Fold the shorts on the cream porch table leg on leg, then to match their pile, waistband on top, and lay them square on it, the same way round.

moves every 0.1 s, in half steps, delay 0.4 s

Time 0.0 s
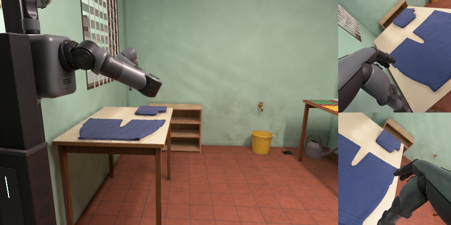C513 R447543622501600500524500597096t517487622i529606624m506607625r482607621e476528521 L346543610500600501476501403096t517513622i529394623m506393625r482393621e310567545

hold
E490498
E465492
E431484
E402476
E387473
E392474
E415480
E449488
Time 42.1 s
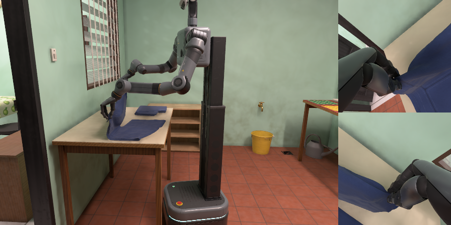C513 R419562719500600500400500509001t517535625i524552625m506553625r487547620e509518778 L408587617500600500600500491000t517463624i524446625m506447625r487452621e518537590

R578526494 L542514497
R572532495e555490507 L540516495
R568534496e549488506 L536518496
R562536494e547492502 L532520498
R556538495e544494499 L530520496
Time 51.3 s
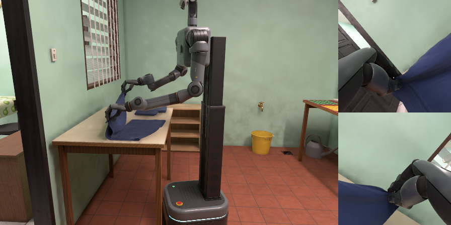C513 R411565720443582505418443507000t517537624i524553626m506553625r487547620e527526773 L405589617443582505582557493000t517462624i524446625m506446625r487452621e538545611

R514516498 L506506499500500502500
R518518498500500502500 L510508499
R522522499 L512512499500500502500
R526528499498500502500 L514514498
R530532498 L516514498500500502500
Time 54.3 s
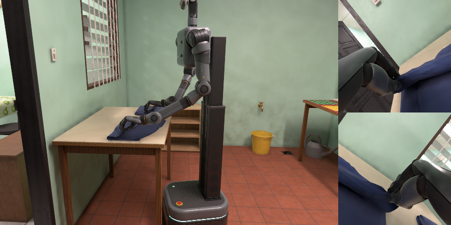C513 R457605717436577505424436507000t516537624i524553626m506553625r487547620e545528768 L426607615436577506576564493000t517462624i524446626m506446625r487452621e551544619

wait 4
R502500500 L502500500
R506502499 L506502499
R510502501 L508502499
R516502500500500502500 L512502499500500502500
R520504500 L514502498
R524506499500500502500 L516502498500500502500
R524508501500500502500 L518502498
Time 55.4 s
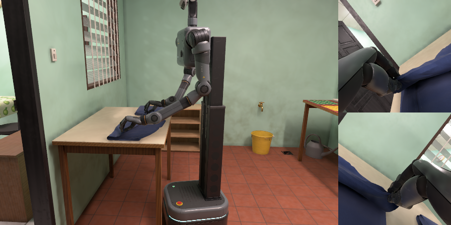C513 R457605717436577505423436507000t516537624i524553626m506553625r487547620e546528768 L427608615436577506576564494000t517462624i524446626m506446625r487452621e552544619

R526508501500500502500 L520504498500500502500
R524506501500500502500 L520504498
R524504501500500502500 L518504498500500502500
R520506500 L516504498
R518506500500500502500 L512504499500500502500
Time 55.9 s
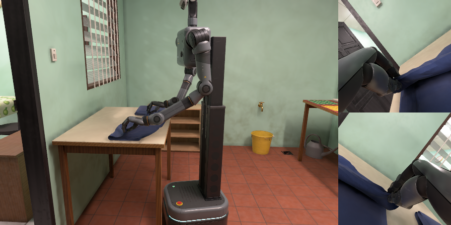C513 R463606717435576505425435507000t516537624i524553626m506553625r487547620e548527768 L431608614435576506575565494000t517462624i524446626m506446625r487452621e555543619

R512504501 L508502499
R508502501 L506500499
hold
hold
R500498500
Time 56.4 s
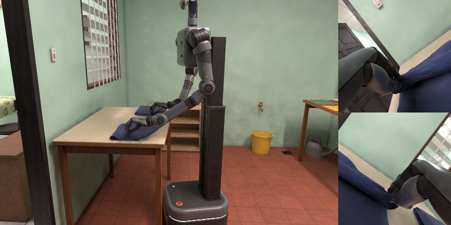C513 R469608717434575505426433507000t516537624i524553626m506553625r487547620e549527767 L435609614433574506574567494000t517462624i524446626m506446625r487452621e558543620

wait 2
R502500502
R506502503 L502500500
R510504503 L504502501
R511506505 L506502501
R511504505 L506502501
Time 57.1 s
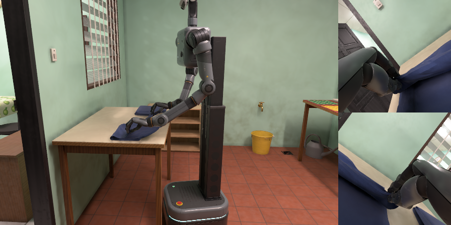C513 R469608717434574505426433507000t516537624i524553626m506553625r487547620e549527767 L435609614433574506574567494000t517462624i524446626m506446625r487452621e558543620

R509504505
R506502503 L502500500
hold
hold
R500500500
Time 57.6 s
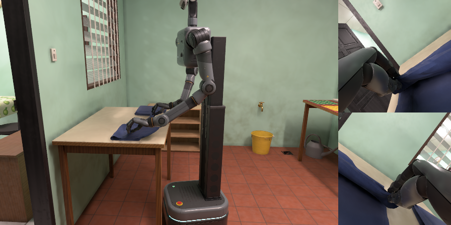C513 R472609718433574505426433507000t516537624i524553626m506553625r487547620e550526767 L437610614433574506574567494000t517462624i524446626m506446625r487452621e559543620

Rt504532485i498481491m500493495r500505501 Lt504469485i499517492m500507495r500495500
Rt502507496i500502499m500509499r498519502 Lt501494496i500496499m500491499r498483501
Rt500482500i502522500m500520500r497530502 Lt500520500i502481500m500475500r498473501
Rt500473500i502526499m500524500r497530500 Lt500528500i502476499m500480499r497471500
Rt500471500i502525498m500519499r498518499 Lt500530500i502475498m500483499r498482499
Rt500485499i501512498m500511499 Lt500515499i501487499m500491499r499491499
Rt500496500 Lt500504500i500496500r500497499
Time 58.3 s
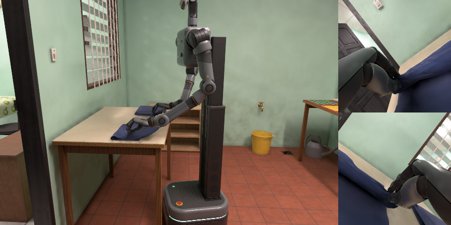C513 R472609718433574505426433507002t517538623i524556626m506558625r487558622e550526767 L437610614433574506574567494003t517462623i524442625m506441625r487443622e559543620

Lt500498501
Lt500498500
Rt500501500i500500501
hold
hold
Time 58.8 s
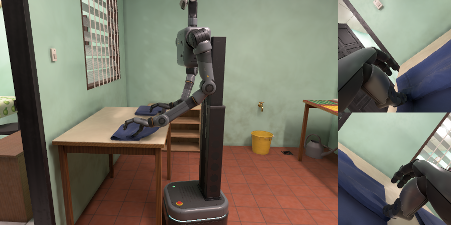C513 R472609718433574505426433507053t517511623i527581624m506581624r484581622e550526767 L437610614433574506574567494054t517489623i527418624m506419624r484419621e559543620

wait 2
R502500500 L502500500
R504500500 L506500499
R510500499500500498500 L512500499500500498500
R516498498500500496500 L518498498500500496500
R522498499499500494500 L524496497499500494500
R526498501499500494500 L530496494499500494500
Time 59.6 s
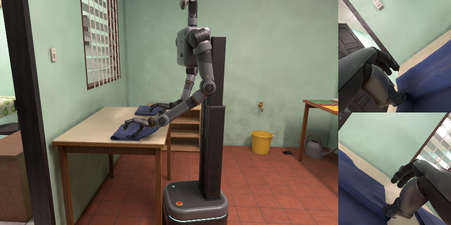C513 R473609718434575505426433507052t517513624i527581625m506581624r484581622e550526767 L438610614434575506574567494052t517488623i527419625m506419624r484419621e559543620

R530496500499500494500 L531494492499500494500
R532494500499500492500 L535494492499500492500
R532492500499500490500 L537492491499500490500
R531492502501500488500 L535488490499500488500
R529490505500500486500 L533486486498500484500
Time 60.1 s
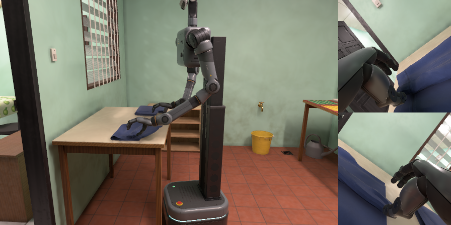C513 R479609718437578505423437507052t517513624i527581625m506581624r484581622e553524769 L444609613437578506577563493052t517488623i527419625m506419624r484419621e566541619

R527484507498500482500 L533482486500500482500
R526480511498500480500 L530478484500500482500
R526480513498500480500 L526476481498500482500
R522480513498500482500 L522476481498500482500
R518478514500500484500 L520478483498500484500
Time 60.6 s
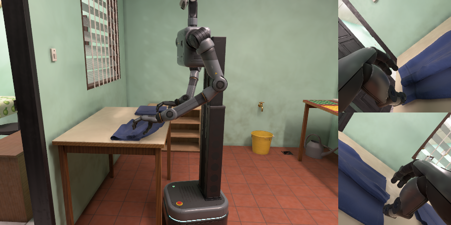C513 R487606719448585504415448508052t517513624i527581625m506581624r484581622e558517773 L454606610448585504585552493052t517488623i527419625m506419624r484419621e576536614

R514480512501500488500 L514478484498500486500
R510484513499500490500 L510482485501500488500
R507488509499500492500 L509488489501500492500
R505492505499500494500 L505492493500500496500
L502494498
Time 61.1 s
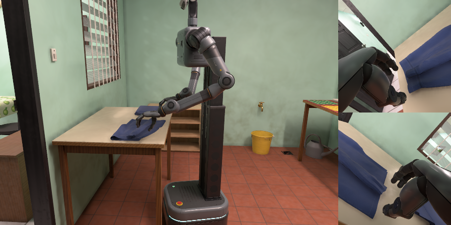C513 R494600723463593503408463508052t517513624i527581625m506581624r484581622e562507779 L461600605463593503592537492052t517488623i527419625m506419624r484419621e583531601

hold
hold
hold
hold
R496498497t500498500i500501500m500501501r500502499 L498500502500502498500t500501500i500499500m500499500r500499500
